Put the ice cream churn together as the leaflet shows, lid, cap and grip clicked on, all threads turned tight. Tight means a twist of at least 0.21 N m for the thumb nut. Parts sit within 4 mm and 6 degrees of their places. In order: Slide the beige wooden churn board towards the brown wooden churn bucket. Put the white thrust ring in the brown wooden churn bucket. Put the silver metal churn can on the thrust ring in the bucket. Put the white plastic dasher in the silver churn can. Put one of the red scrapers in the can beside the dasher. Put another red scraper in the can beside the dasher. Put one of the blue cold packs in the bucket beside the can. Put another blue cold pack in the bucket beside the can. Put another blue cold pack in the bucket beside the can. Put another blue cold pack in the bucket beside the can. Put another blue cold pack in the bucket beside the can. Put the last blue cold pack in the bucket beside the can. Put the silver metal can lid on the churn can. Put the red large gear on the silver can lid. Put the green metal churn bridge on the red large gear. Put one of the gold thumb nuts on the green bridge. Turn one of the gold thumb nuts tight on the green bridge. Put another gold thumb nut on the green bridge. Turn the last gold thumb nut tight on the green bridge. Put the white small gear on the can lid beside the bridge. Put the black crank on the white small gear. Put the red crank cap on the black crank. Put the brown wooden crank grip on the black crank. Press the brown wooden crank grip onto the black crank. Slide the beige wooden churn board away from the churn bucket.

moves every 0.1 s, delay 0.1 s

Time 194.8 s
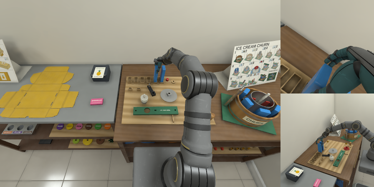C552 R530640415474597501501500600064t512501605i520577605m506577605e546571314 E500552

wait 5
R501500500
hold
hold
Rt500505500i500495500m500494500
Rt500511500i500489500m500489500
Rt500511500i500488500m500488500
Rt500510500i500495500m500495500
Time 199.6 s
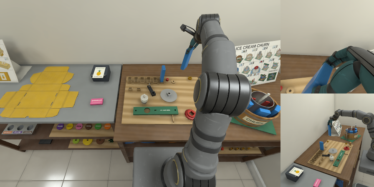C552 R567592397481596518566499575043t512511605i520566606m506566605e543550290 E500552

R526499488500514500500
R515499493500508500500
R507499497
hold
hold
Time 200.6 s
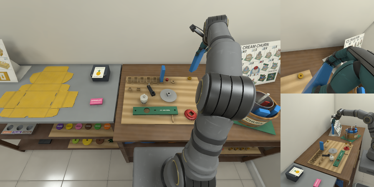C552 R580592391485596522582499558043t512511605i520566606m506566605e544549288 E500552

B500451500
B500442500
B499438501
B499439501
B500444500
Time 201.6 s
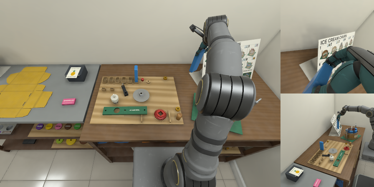C552 R579593391485596522582500558043t512511605i520566606m506566605e542550288 E500552

hold
hold
hold
hold
R501499499500501500500
R507499496500504500500
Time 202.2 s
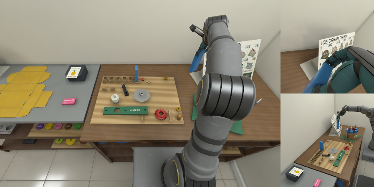C552 R579592391485596522582499558043t512511605i520566606m506566605e543549288 E500552

R515499493500508500500
R525500487500514500500
R533500483500519500500
R538500480500522500500
R540499480500523500500
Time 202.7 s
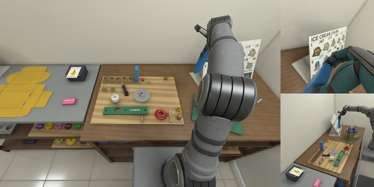C552 R587592387488596524589499545043t512511605i520566606m506566605e543549288 E500552

R540499480500523500500
R540499479500523500500
R540500479500523500500
R539499480500523499500
R539500480500523500500
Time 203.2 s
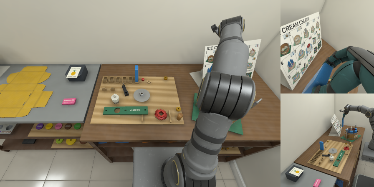C552 R604592378497596527599500512043t512511605i520566606m506566605e545550290 E500552

R539499480500523500500
R540501480500523500500
R538506481500522500500
R531522484500518499500
R522538489500513500500
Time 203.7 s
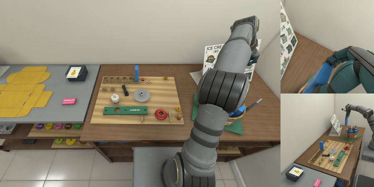C552 R622593370506596527598500478043t512511605i520566606m506566605e548554296 E500552

R512543494
R505537498500503500500
R501522499
R500510500
hold
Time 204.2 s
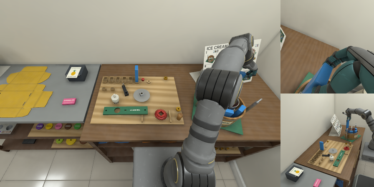C552 R628608367509596526594500466043t512511605i520566606m506566605e549557300 E500552

hold
hold
R500501500
R500505499
R500514499
R500522499
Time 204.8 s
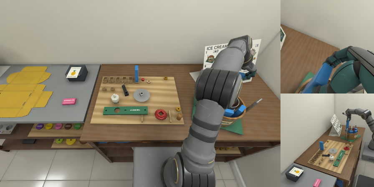C552 R628609366509596526594500467043t512511605i520566606m506566605e549557300 E500552

R500528500
R500530500
R500530500
R500529499
R500525499
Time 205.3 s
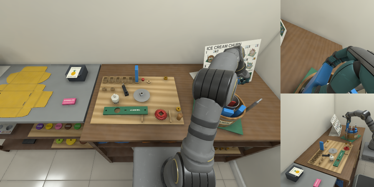C552 R628621366509596526594500467043t512511605i520566606m506566605e548559302 E500552

R500519500
R500511500
hold
hold
hold
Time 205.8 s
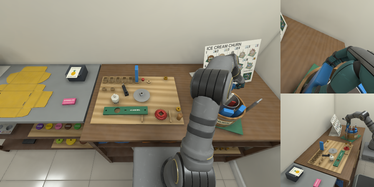C552 R628629366509596526594500466043t512511605i520566606m506566605e548560304 E500552

hold
R500501500499499500500
R501503500
R501505500
R501505500
R500505500
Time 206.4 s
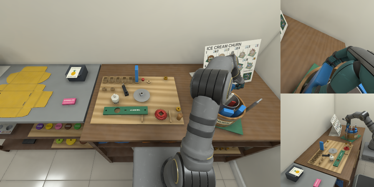C552 R628630366509596525595500467043t512511605i520566606m506566605e548561305 E500552

R500505500
R500505500
R500506500
R500506500
R500506500
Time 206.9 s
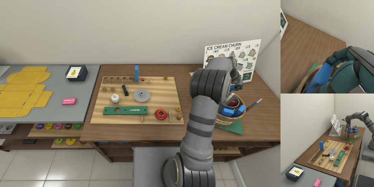C552 R628633366509596525595500467043t512511605i520566606m506566605e548562306 E500552

R500505500
R500505500
R500505500
R500506500
R500506500
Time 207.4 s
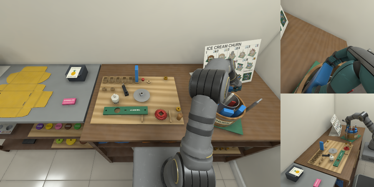C552 R628635366509596525595500467043t512511605i520566606m506566605e548562307 E500552

R500506500
R500506500
R500505500
R500505500t501523495i500489498
R500505500
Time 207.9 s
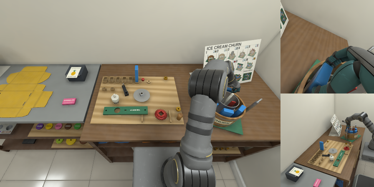C552 R628638366509596525595500467043t512511605i520566606m506566605e548564308 E500552

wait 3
R500500500t501517498i499492499m499492498
Rt500506500i500497500m500497500
Rt500499500i500501500m500501500
Rt500499500
Rt500499500i500502500m500502500
Rt500498500i500502500m500502500
Rt500495500i500506500m500506500
Rt501491500i500510500m500510500
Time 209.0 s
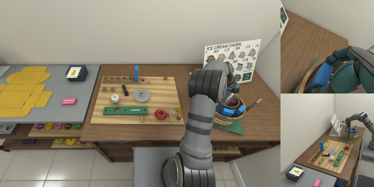C552 R628639366509596525595500467048t511508604i521568606m506569605e548564308 E500552

Rt501493500
Rt501496500i499505500
R501498500t501499500
R501492500
R500482500
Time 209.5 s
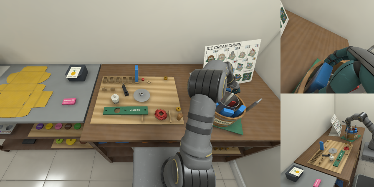C552 R628639366509596525595500467065t512500605i520578606m506578606e548564308 E500552

R496469501500499499500
R490461503500496499500
R475469509499490498500
R459484515498483497500
R447496520498479497500
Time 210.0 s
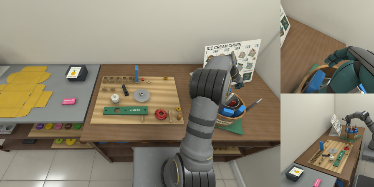C552 R625628367509596526596498472066t513500605i520578606m506578605e546559303 E500552

R443500522498477497500
R443500521498477497500
R443500521498477496500
R443500521498477496500
R443500521498477496500
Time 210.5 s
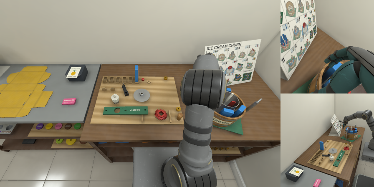C552 R601627376506597525600492505066t513500605i520578606m506578605e537554297 E500552

R443501521497477496500
R443500521497477497500
R443500522498477497500
R444500521498477497500
R443500521498476496500
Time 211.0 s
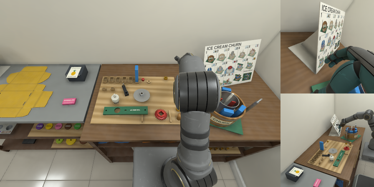C552 R578627384504597523593488536066t513500605i520578606m506578605e532553293 E500552

R443500521498476496500
R443500521498477496500
R443500522498477497500
R444500522498477497500
R444500521498477497500
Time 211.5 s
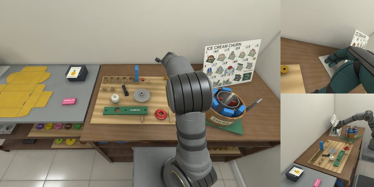C552 R550627394502598521571484568066t513500605i520578606m506578605e528553293 E500552

R444500521498477496500
R444500521498477496500
R444500521498476497500
R443500521498476497500
R444499521498477497500
